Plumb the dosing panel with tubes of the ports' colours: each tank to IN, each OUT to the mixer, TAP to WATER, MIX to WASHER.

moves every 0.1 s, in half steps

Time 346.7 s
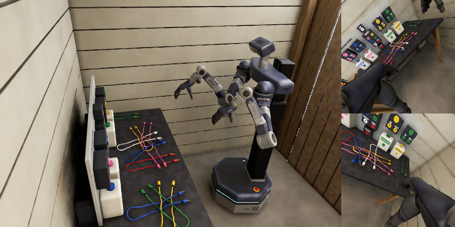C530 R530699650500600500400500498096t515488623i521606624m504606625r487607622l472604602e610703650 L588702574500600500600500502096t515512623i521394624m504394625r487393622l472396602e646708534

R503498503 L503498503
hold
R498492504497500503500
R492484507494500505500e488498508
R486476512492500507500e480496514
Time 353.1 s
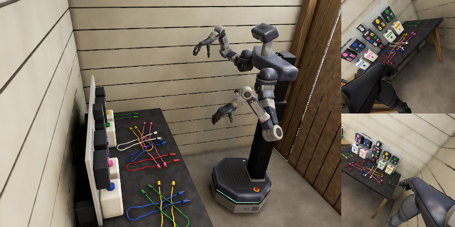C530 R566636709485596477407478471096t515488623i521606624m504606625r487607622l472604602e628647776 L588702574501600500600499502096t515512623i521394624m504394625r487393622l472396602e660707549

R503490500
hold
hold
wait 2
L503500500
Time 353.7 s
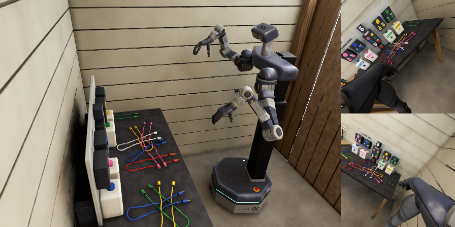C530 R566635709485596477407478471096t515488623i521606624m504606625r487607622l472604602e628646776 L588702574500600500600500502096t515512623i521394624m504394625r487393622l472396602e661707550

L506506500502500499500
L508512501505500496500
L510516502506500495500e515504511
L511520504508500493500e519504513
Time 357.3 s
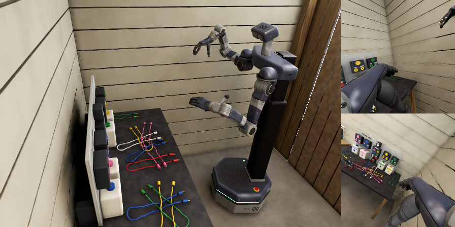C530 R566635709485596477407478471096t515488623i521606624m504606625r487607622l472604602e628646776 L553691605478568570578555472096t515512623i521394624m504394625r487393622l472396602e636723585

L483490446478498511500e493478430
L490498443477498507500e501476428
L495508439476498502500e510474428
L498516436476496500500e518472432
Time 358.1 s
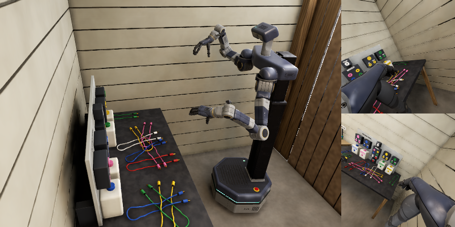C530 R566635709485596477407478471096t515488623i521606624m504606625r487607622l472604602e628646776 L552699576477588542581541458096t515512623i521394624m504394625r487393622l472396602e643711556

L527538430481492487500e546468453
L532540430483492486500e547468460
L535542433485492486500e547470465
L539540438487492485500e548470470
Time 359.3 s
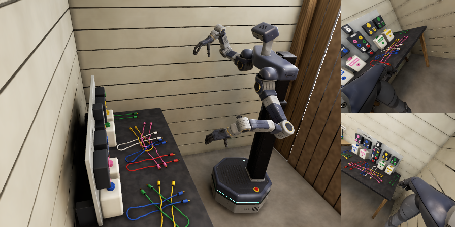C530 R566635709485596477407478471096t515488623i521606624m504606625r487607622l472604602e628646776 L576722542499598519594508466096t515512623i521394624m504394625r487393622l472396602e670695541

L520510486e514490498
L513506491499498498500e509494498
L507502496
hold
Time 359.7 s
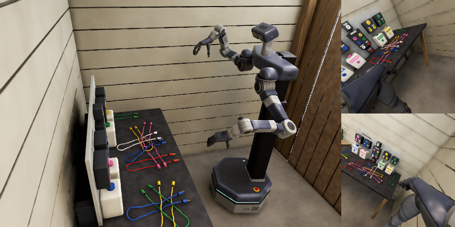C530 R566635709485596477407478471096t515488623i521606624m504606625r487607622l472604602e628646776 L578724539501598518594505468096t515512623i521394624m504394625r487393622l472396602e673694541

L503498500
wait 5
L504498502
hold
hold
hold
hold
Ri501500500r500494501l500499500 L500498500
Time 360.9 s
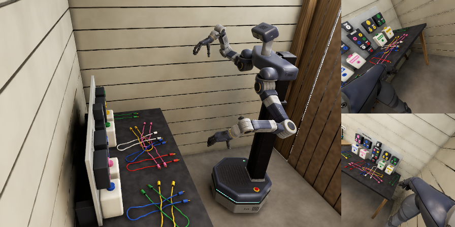C530 R566635709485596477407478471096t515488623i521606624m504606625r487607622l472604602e628646776 L579723539501598518594505468096t515512623i521394624m504394625r487393622l472396602e673694541

Ri502500500m501500500r500467498l502482507
Rm502500500r502438474l505451500
Ri502500500r502444453l507437475
Rr503468451l505456455
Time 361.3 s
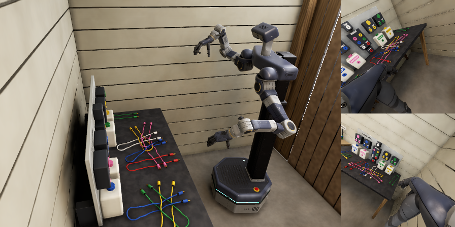C530 R566635709485596477407478471096t515488623i523605624m505606625r487556609l474569608e628646776 L579723539501598518594505468096t515512623i521394624m504394625r487393622l472396602e673694541

Rl503483458
Rr500499490l500499479
Rl501500496
Rr501500498l501500498
Li498500500m500512501r500507501l500501500
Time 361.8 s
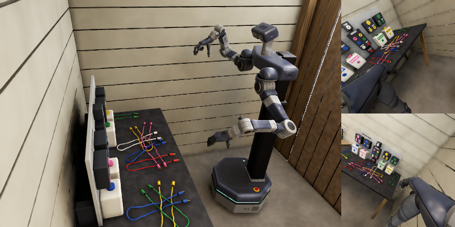C530 R566635709485596477407478471096t515488623i524605624m506606625r490539569l479538562e628646776 L579723539501598518594505468096t515512623i521394624m504394625r487393622l472396602e673694541

Rr500500498 Li496500500m500543488r500533498l502518507
Li495500500m501559464r502562474l505549500
Rr500501499l500501499 Lm502545454r502555453l507563475
Li498500500m502520465r503532452l505544455
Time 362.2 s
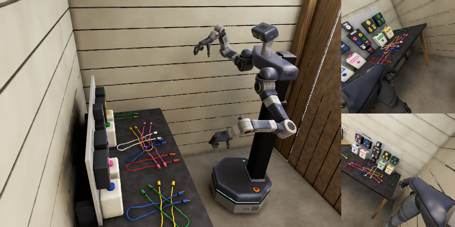C530 R566635709485596477407478471096t515488623i524605624m506606625r490539567l479539560e628646776 L579723539501598518594505468073t515512623i516395624m505452594r489453598l476445602e673694541

Rr500501499 Ll503517458
Lm501502493r500501491l500501479
Lm500501495r500500497l501500496
Lr501500498l501500498 B501501500
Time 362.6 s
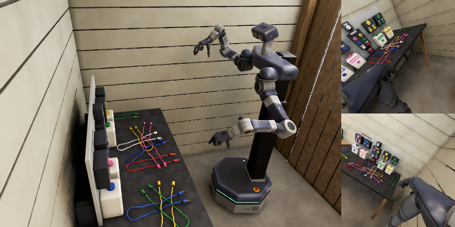C530 R566635709485596477407478471096t515488623i524605624m506606625r490540567l479539559e628646776 L579723539501598518594505468072t515512623i516395624m506457576r490461570l478462562e673694541

Lr500500498 B506503502
Lr500500498 B512507503
Lr500500498 B519511505
L497504497500500497500l500499499 B526516507
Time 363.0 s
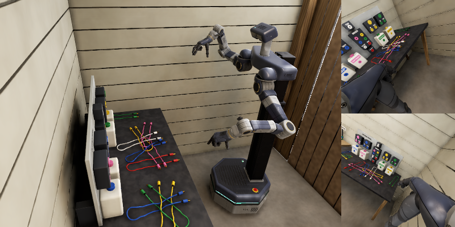C530 R561635706484596477407478470096t515488623i524605624m506606625r490540567l479539559e622646773 L576723536500598518595506468072t515512623i516395624m506457574r490461568l479462560e669694538

B533519509
L497502497r500499499 B538523510
B543525512
B547528513
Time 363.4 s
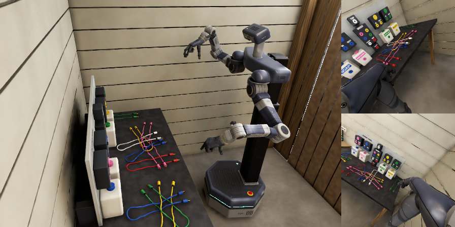C530 R543635691485596476408478468096t515488623i524605624m506606625r490540567l479539559e602646761 L563723523501598518596504471072t515512623i516395624m506457574r490460567l479461559e656694528

B551530514
B554533515
B557534515
B559535516
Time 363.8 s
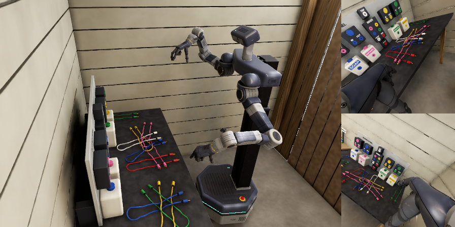C530 R518635671487596476410478463096t515488623i524605624m506606625r490540567l479539559e574646743 L545723503500598518597504476072t515512623i516395624m506457574r490460567l479461559e639694512

B560536516
B560536516
B559536516
B558535516
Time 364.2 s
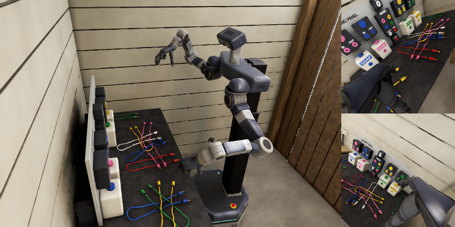C530 R491635646488596475411478459096t515488623i524605624m506606625r490540567l479539559e544646722 L527723480499598518598504481072t515512623i516394624m506457574r490460567l479461559e620694494

B556534516
B553532515
B549529513
B545526512
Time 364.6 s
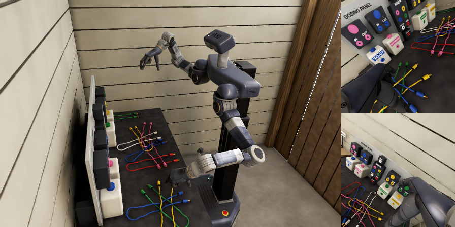C530 R468635623489596475413478455096t515488623i524605624m506606625r490540567l479539559e517646701 L511724459498598518599504485072t515512623i516394624m506457574r490460567l479461559e604694477

B541524511
B535521510
B529517508
B523514506
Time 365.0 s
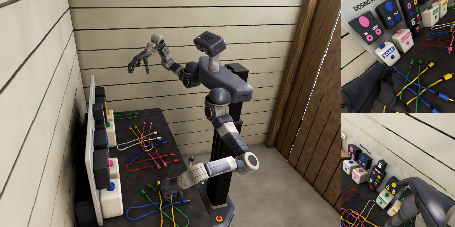C530 R453635607490596474415478452096t515488623i524605624m506606625r490540567l479539559e500646686 L502724444498598518599504488072t515512623i516394624m506457574r490460567l479461559e594694466

B517510504
B509506502
hold
hold
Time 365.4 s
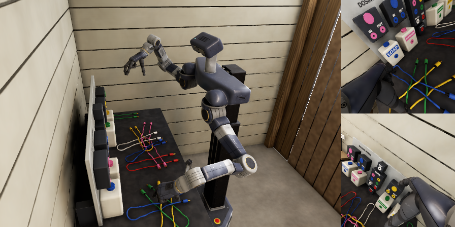C530 R449635602490596474415478452096t515488623i524605624m506606625r490540567l479539559e496646682 L499724439498598518599504489072t515512623i516394624m506457574r490460567l479461559e591694462

hold
hold
hold
hold
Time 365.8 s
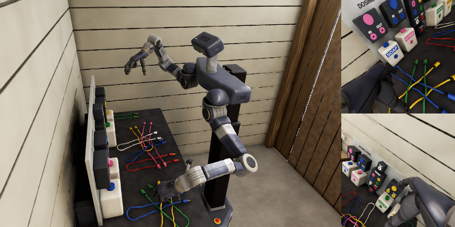C530 R450635603490596474415478452096t515488623i524605624m506606625r490540567l479539559e496646682 L499723440498598518599504489072t515512623i516394624m506457574r490460567l479461559e591694462

hold
R505498503
hold
hold
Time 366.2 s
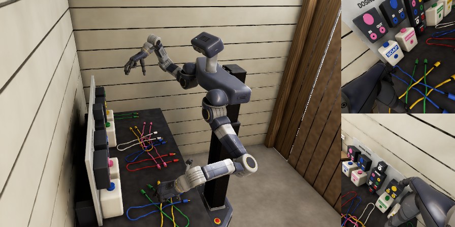C530 R450635602490596474415478452096t515488623i524605624m506606625r490540567l479539559e496646682 L499723440498598518599504489072t515512623i516394624m506457574r490460567l479461559e591694462

L490498495500496500500t500495501i500504501
L475498487499490498500t500491501i500509501
L455490475497482500500t500494502i500506502r500500499
L440480464496474501500t500489502i500510502m500500498r500500498l500500499
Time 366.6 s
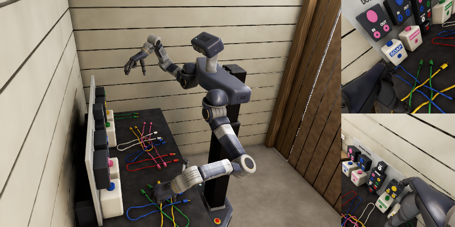C530 R450635602490596474415478452096t515488623i524605624m506606625r490540567l479539559e496646682 L493722437497599517600504496061t515505624i516402625m506457574r490460566l479461559e587693459

L431470456494470500500t500494500i500505500m500499500r500500499l500501500e456470461
L428462453493466498500t500492499i500509497m500500501l500500501e451460458
L430460452493464498500i500507492r500500501l500500501e446460462
L434462454494464500500t500498497i500511484e446462467
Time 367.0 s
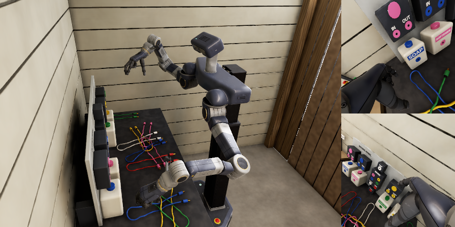C530 R450635602490596474415478452096t515488623i524605624m506606625r490540567l479539559e496646682 L478715426495599512598502521047t515497625i516413623m506457574r490460566l479461560e576685451

L441472459494464500500t500494492i500510484
L449484465495464497500t500489484i500505489
L459500474495464497500t500490484i500503496
L469514482495464497500t501490489i501507500
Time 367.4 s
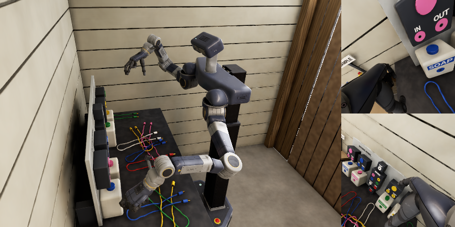C530 R450635602490596474415478452096t515488623i524605624m506606625r490540567l479539559e496646682 L466712418495600507589502546031t516486611i516422607m506457575r490460566l479461560e565679446

L481530493495464497500t501490495i501511500
L490544503495464497500t501490499i500505500e481510503
L499556517496464495500t500497500i500505500e485518507
L505564525496464495500i500503500e488530513
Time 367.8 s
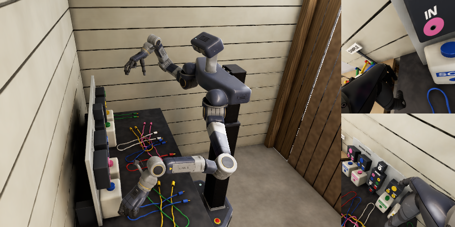C530 R450635602490596474415478452096t515488623i524605624m506606625r490540567l479539559e496646682 L463721418497600502573501569017t517476607i517431608m506457575r490460566l479461560e561682447

L509566532497466497500t500501500e487536516
L511564535499468496500t500497500i500501500e487536519
L513554536499474496500t500498500i500501500e489532518
L509542535497482497500t501497499i501504499m500500499r500500499l500500499e490524513
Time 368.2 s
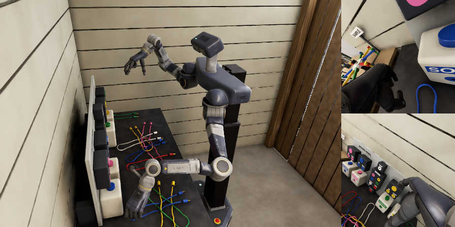C530 R450635602490596474415478452096t515488623i524605624m506606625r490540567l479539559e496646682 L464734424499600501556500583015t517475607i517433608m506457575r490460566l479461560e559689451

L506526526499490498500t501498500i500500499r499500500l501500500
L506514516i500499500r499500500
L504504507500498500500r500500501
Lm500500501
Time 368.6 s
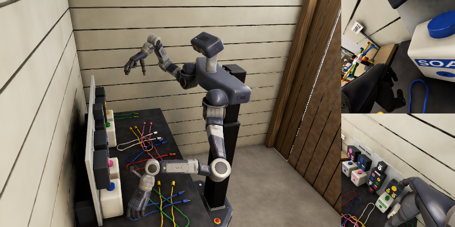C530 R450635602490596474415478452096t515488623i524605624m506606625r490540567l479539559e496646682 L465739429500600500550500586013t517473607i517433608m506457574r490460566l479461560e559692452

hold
hold
L497508503502498499500
L490516506502494499500t500499500i500501500
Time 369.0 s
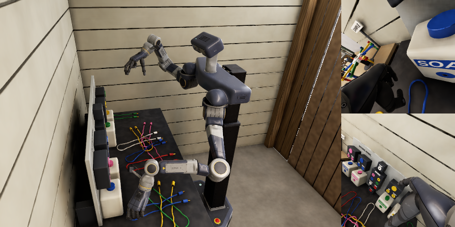C530 R450635602490596474415478452096t515488623i524605624m506606625r490540567l479539559e496646682 L465741429500600500549500587013t518473607i517433608m506457575r490460566l479461560e558692452

L479528510500490500500
L474536512500488500500
L472538513500488500500
L475536511500488500500
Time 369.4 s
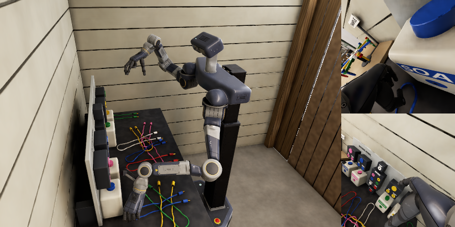C530 R450635602490596474415478452096t515488623i524605624m506606625r490540567l479539559e496646682 L459748432501600501541499591011t518472607i517434608m506457575r490460566l479461560e550695455

L485532507
L495524504498496501500
L500520503e494502502
L501518502
